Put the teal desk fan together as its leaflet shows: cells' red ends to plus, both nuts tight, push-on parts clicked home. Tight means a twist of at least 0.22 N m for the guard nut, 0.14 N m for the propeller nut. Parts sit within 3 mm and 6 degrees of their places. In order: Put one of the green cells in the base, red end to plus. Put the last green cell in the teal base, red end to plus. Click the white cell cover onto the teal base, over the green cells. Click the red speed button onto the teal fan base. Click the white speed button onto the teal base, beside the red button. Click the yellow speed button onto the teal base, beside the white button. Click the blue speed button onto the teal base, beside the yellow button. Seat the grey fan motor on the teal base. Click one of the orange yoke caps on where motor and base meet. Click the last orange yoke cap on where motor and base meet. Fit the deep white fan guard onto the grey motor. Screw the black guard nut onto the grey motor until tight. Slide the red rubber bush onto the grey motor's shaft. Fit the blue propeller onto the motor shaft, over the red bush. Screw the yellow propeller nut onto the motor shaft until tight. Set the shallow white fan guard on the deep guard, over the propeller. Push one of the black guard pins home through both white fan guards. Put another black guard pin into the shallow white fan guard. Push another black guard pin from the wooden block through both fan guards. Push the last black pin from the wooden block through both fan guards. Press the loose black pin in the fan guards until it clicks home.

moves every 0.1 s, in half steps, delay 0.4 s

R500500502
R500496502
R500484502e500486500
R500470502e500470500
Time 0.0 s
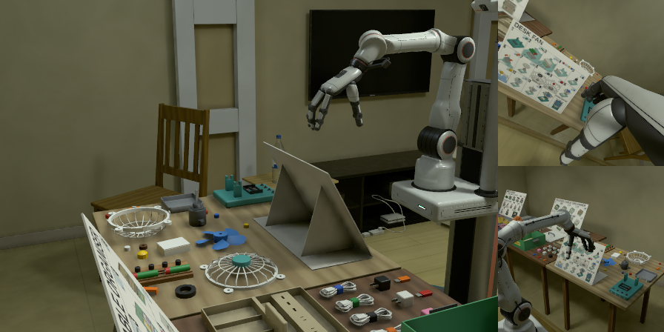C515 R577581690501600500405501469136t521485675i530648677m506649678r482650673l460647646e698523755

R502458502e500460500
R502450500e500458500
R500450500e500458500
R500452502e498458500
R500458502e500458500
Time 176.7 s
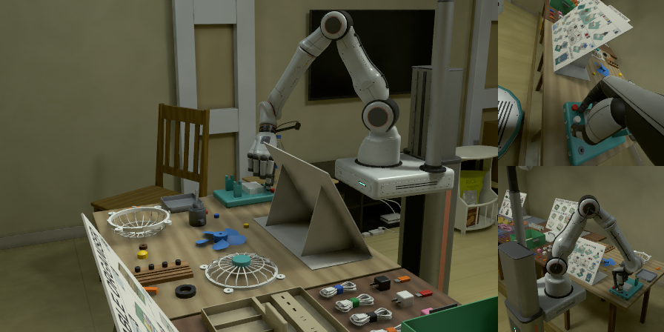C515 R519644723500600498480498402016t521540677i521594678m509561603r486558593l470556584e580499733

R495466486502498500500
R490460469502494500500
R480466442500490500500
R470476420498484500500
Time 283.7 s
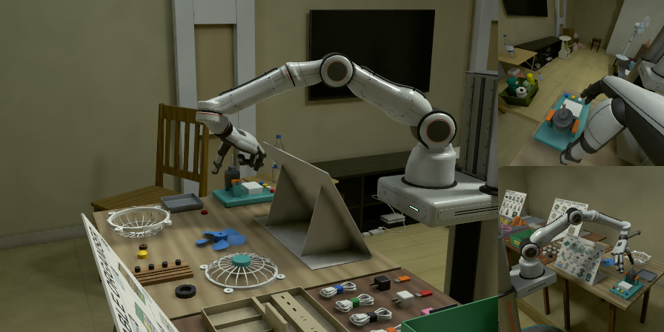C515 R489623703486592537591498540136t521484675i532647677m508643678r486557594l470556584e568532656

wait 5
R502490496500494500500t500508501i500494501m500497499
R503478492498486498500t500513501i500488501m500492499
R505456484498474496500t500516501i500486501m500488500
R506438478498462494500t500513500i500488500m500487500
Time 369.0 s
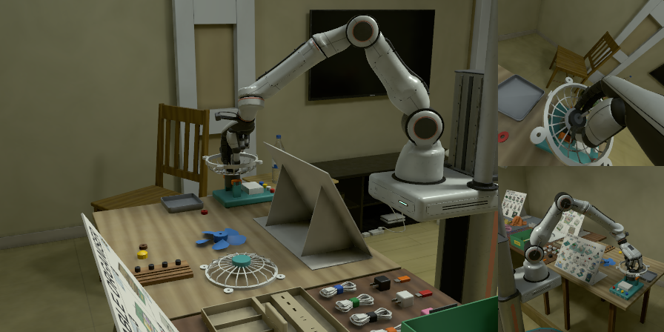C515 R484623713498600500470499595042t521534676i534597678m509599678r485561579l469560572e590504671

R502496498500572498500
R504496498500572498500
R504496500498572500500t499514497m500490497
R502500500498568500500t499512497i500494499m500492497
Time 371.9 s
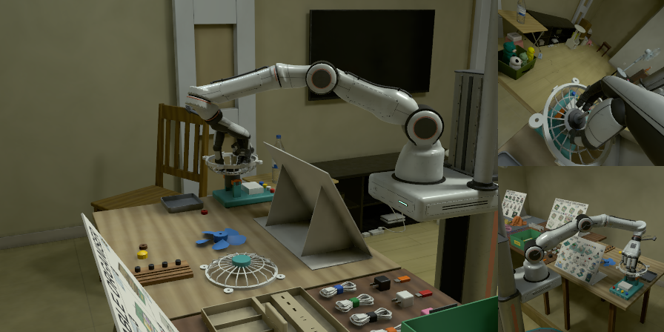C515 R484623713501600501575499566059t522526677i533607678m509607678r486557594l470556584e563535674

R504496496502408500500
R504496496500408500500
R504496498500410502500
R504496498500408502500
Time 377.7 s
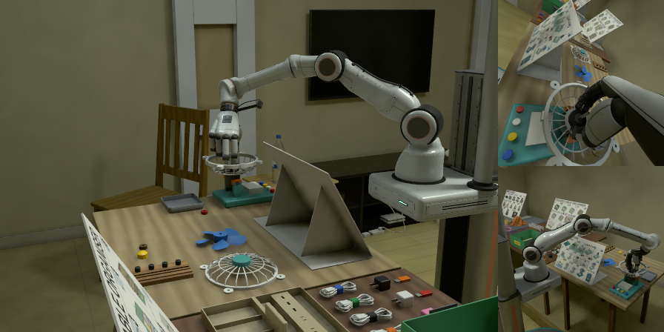C515 R485623713500600499483499401042t521536676i533598677m509600678r486557586l470558577e572533700

R504498498502570504500r499502498
R504498498502570504500
R504498498502570502500
R504498498502570502500r500502499
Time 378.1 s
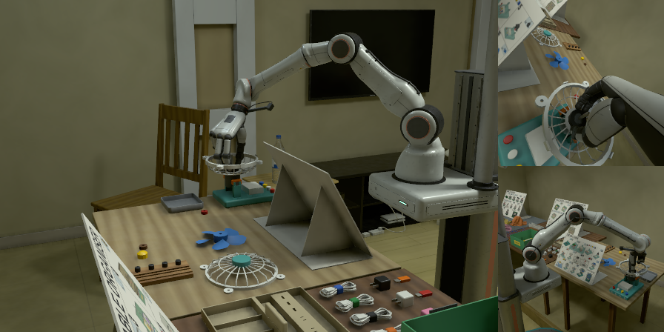C515 R485623713501600499432500427042t521536676i533598677m509600678r486558582l469559574e585515695

R504498498502566502500
R504498498502554502500
R504498498502544502500
R504498498502538500500
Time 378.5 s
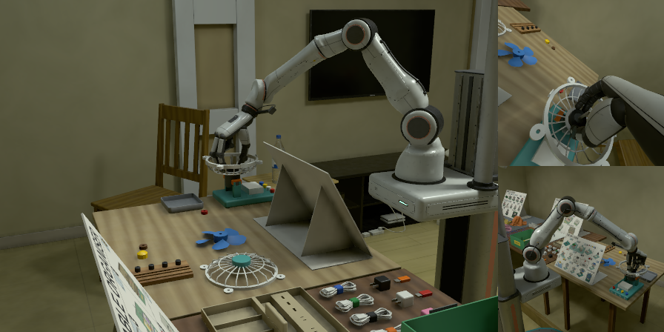C515 R485623713500600499404500472042t521536676i534599677m509600678r486560580l469559572e595505688

R504498498504534500500
R504498498502530500500
R504498500502526500500
R504498500502524500500t501512498i499492499m499491498
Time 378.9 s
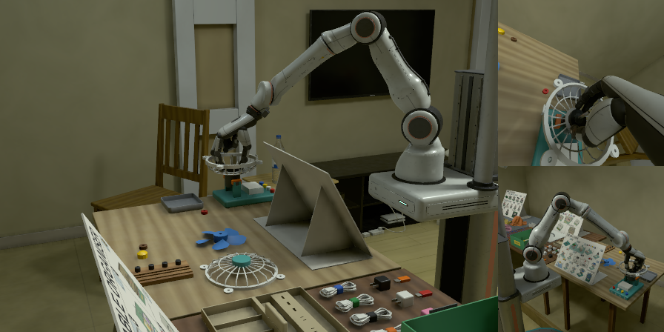C515 R485623713499600499400499508042t522537676i534599678m509601678r486561580l469559572e599501682

R504498498502522500500
R504498498502522500500
R504498498500522498500
R504498500500524498500
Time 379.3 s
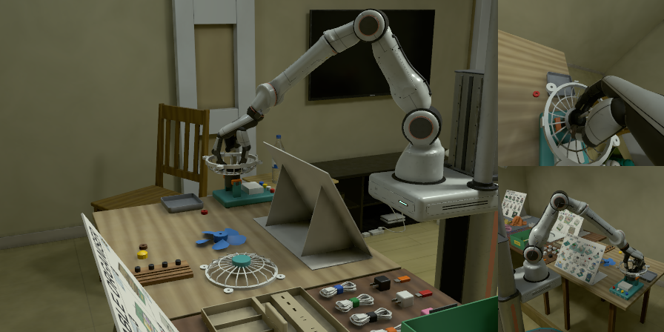C515 R485623713499600499404499527042t522537676i534599678m509601678r486561580l469559572e599500680

R504500500502528500500
R504498498502530500500
R504498500500532498500t499512497m500491497
R504498500500534498500
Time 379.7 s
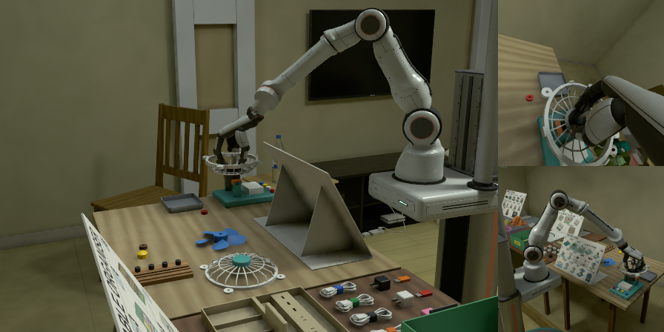C515 R485622713499600499409499542042t522537676i534599678m508601678r486561580l469559572e600500678

R504498500502536500500
R504498500502526500500
R504498500502512498500
hold
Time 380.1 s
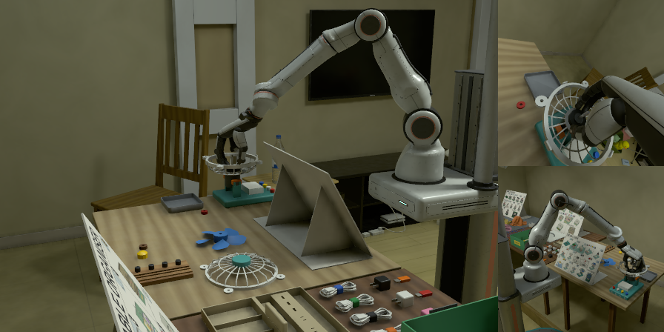C515 R485623713499600499424500564042t522537676i534599678m509600678r486561580l469559572e598500675

hold
R504498500500506500500
R504498498500512500500
R504498498500520500500
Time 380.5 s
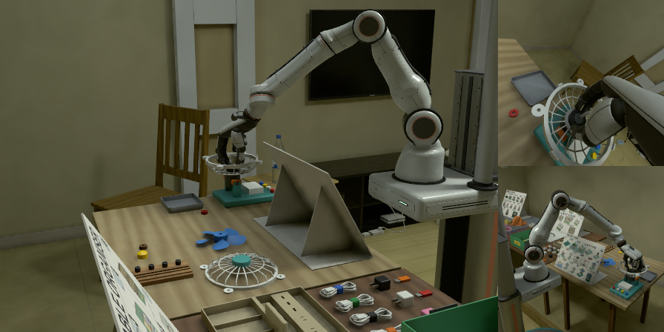C515 R485623713499600500432499573042t522537676i534599678m509600678r486561580l469559572e596501674

R504498500502524500500
R504498500502522500500
R504498498500516498500
R504498500500508498500
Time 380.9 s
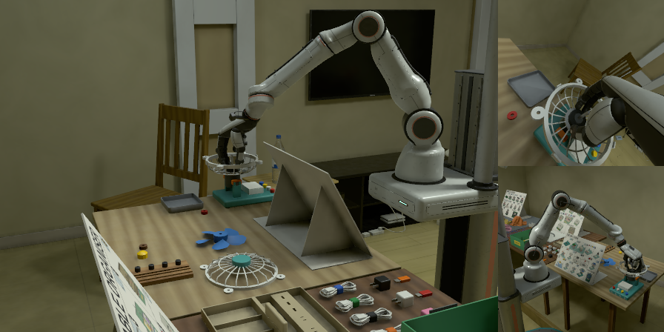C515 R484623713499600500436499577042t521537676i534599678m509600678r486561580l469559572e596501673

hold
hold
R504498498500506500500
R504498498500514500500
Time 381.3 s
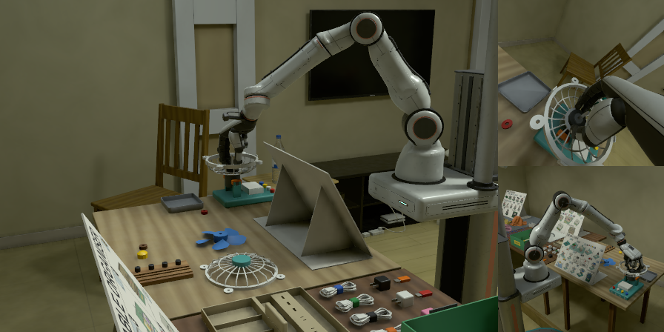C515 R484623713499600500448499585042t521537676i534599678m509600678r486561580l469559572e594502672

R504498500500520500500
R504498500500524500500
R504498498500522498500
R504498498500516498500
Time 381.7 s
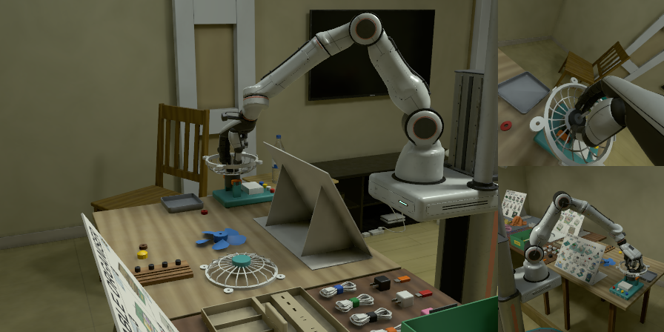C515 R484623713499600500452499588041t521537676i534599678m509600678r486561580l469559572e593503672

Rt500506499i499496499m500496499
R502504498500502500500t500499500i500500499m501498499r500499502l501499502
Rr500498504l501498504
Rt501500500r500498505l501498505
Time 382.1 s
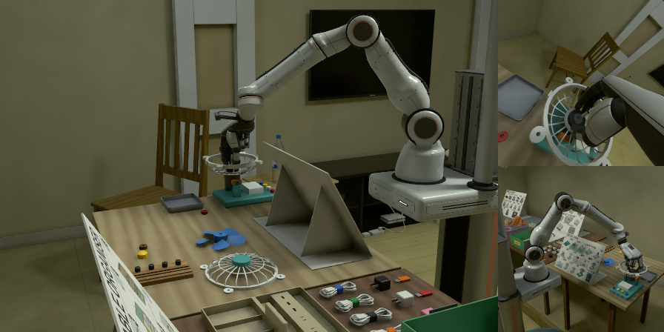C515 R485622713499600501466499594036t520539676i534596678m508597677r486561580l469559572e590504671

Ri500499500m500499500r500499502l500499502
Rt500501500r500501498l500501499
Rt500499500i500501500m500501500r500501497l500501498
Rl500501498
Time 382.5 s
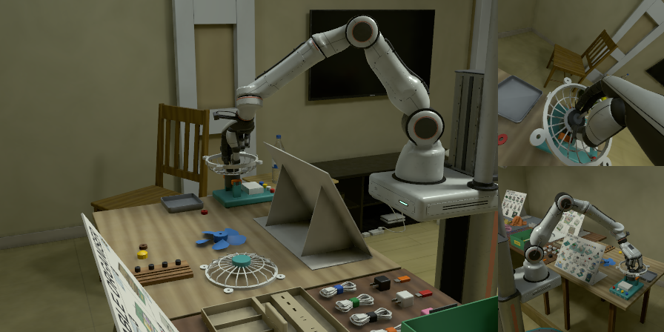C515 R485622713499600501467499595038t520538676i534597677m509598677r486560583l470558575e590505671

Rt500497500i500502500m500502500
Rt500497500i500503500m500503500
Rt500496500i500504500m500505500
Ri500504500
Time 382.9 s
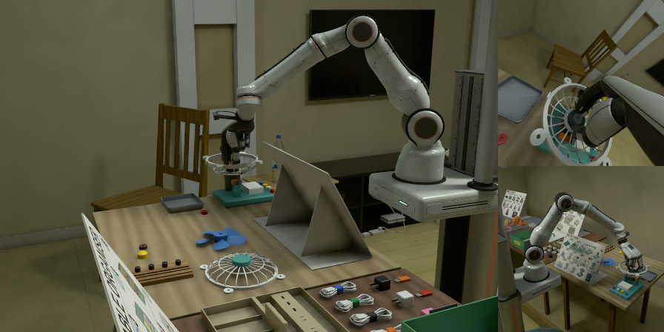C515 R485622713499600501467499595039t520538675i534598677m509598677r486560582l469558575e590505671

R502498500500498500500i500502500
R502496500500486500500t501498501i500500501m500500501r500499502l501499502
R504496500500470500500t501497501i500500501m500500501r500497504l500499502
R504496500500454500500t501497501r500496505l502496505
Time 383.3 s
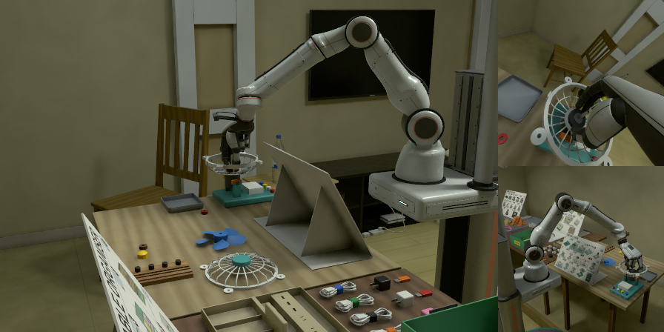C515 R485623713499600501467499595046t520534675i534601677m509602677r486560582l469558574e589505671

R504498500500440500500i500501500r500497505l502497505
R504496500500438502500t501499500r500500503
R506496500500444502500t501499500r500500503l500500503
R504498500500450502500r500500503
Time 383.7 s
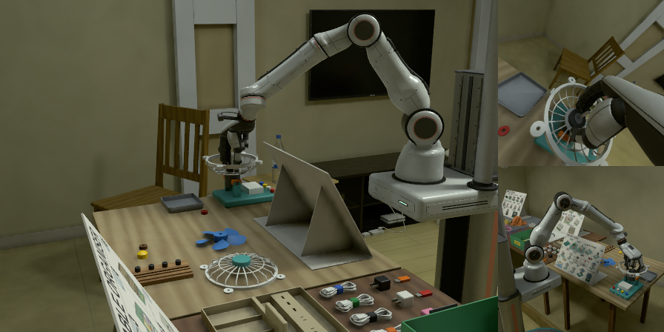C515 R485623713500600501453499588051t520531676i534603678m509603678r486558585l469557576e591503671

R502498500500460502500r500500503l500500502
R502496502500472502500r500500502l500500502
Rr499501502l500501502
hold
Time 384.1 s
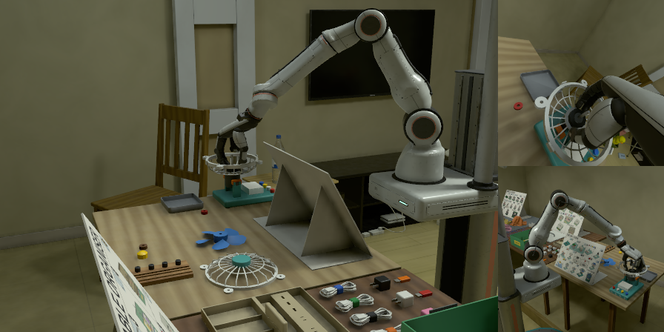C515 R485622713499600501420499560052t521530676i534603678m509603678r486556590l470554581e598500674

Rl500501501
Rr500500501
hold
hold
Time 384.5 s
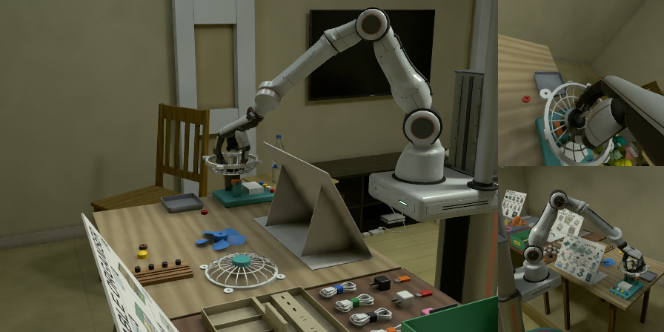C515 R485622713499600501411498545053t521529677i534603678m509603678r486557593l470555584e600499677

R502500500t500502500
R500502500t500508499i500497500m500497500r500501498l501500499
R500504498t500503500i500499500m500499500r500501500l501500500
R500504498t500508498i499496499m500496499r500500497l501500498
Rt500496500i500501500m500501500r500500501l500500501
R502502500500500502500t500495501
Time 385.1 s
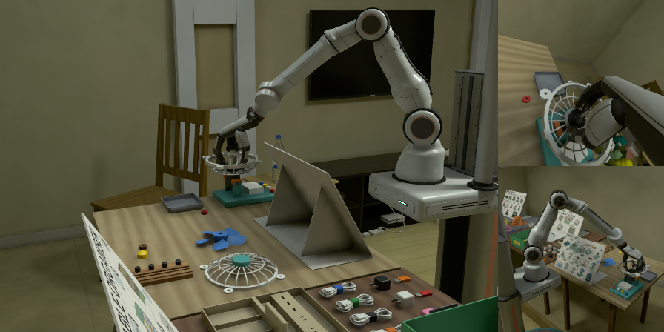C515 R485622713498600501411498546052t521530677i534603678m509603678r486557594l469555584e600499677

R502502500m500501501
Rt501495501
Rt501495501
Rt501494501
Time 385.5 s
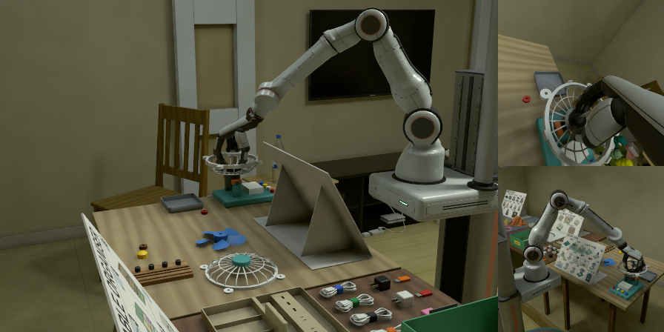C515 R485623713498600501411498546046t521534676i533601677m509602677r486557593l470555584e599500677

hold
R504502498
Rt500499501i500498501m500497500
Rt500504500i500496500m500494499
Ri500495500m500494500
Rt500506500i500494500m500499500
Rt500501500i500495500
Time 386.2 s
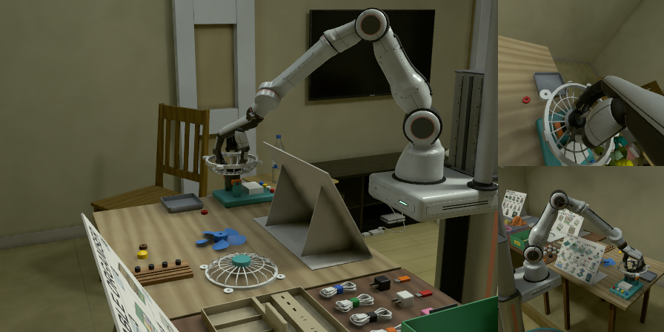C515 R484623713498600501411498546050t521531677i534602678m509602678r486557594l470556585e599499677

Rt500504499i500499499m500497498l501500499
Rt501509498i499497499m500493498r500500496l501500497
Rt501515496i499494498m500491497l501501496
Rt501515497r500500496
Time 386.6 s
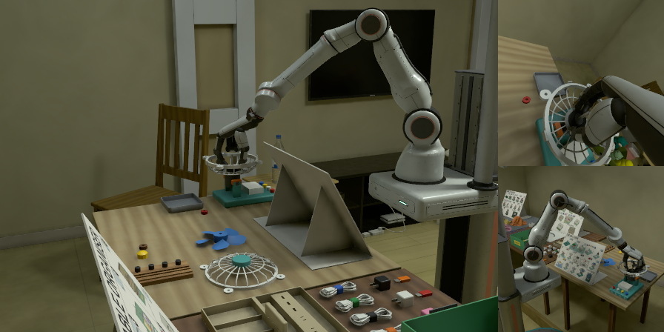C515 R484622713498600501411498546044t521533677i534598679m509600679r486557594l470556585e599499677

Ri499493499m499491498r500500496l501501496
Rr500500496
Rr500501496l500501497
Ri499493498r500501496l500501497
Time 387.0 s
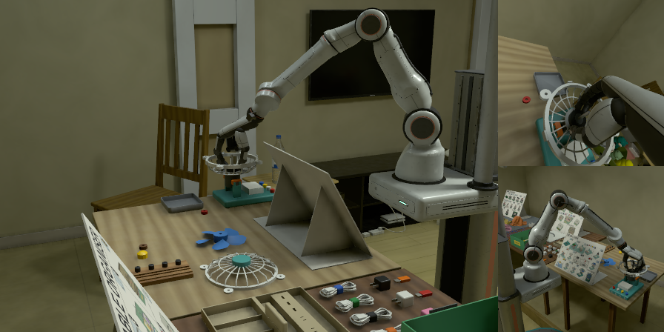C515 R485623713498600501411497546042t521535676i534598678m509600678r486557590l470556581e599499677

hold
R504502498500506498500r500501496l500501497
R502502498500512500500
R502502498498520500500r499501497l500501497
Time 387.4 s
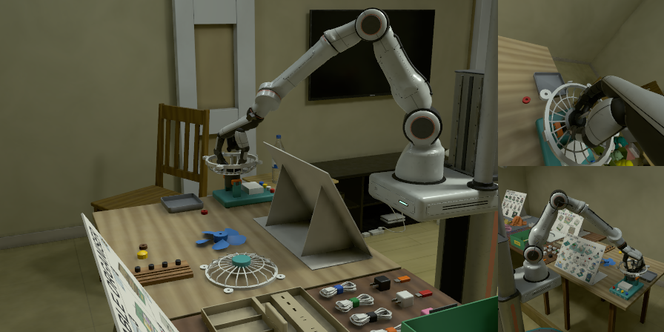C515 R484623713497600501411497545042t521535676i533597678m508599678r486558585l470558577e599499677

R502502500498524500500
R502502500500522500500r499502498
R502500498502516500500
R502500500502510500500
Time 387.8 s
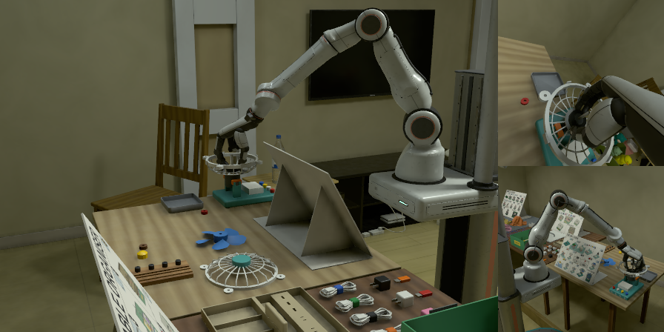C515 R484623713498600501415498553042t520535676i534597678m508599678r486559581l469559574e599500676

hold
Rt505515497r500501499
hold
hold
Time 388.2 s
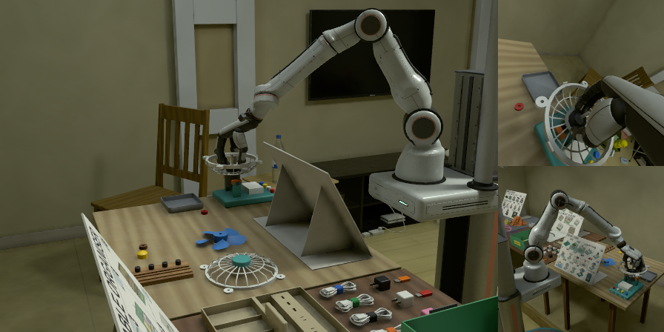C515 R484623713497600501422497562042t519535676i534597678m508599678r485560580l469559572e598500675

R502502500498506498500
R502502500498514500500
R502500500500522500500
R502500500500526500500
R500502498500522500500t507515497
